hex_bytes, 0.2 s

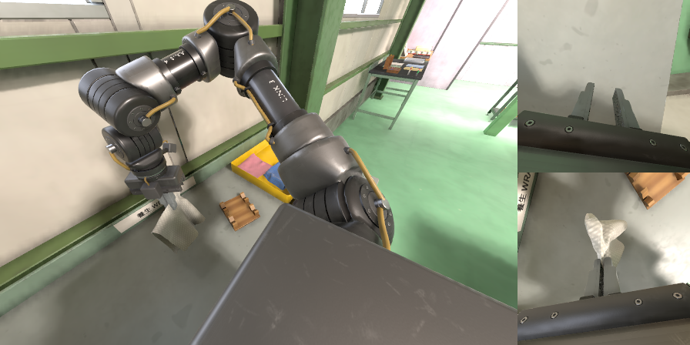R -242 383 292, 0 100 0, 99 0 10, 3. L -497 442 -229, -1 100 0, -87 -1 -50, 31. Base. Head -58 42. Camera 624, 0 67 74, 100 0 0

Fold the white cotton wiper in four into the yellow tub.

804802801800800800FE6800800800800800800B8A80080079A800800
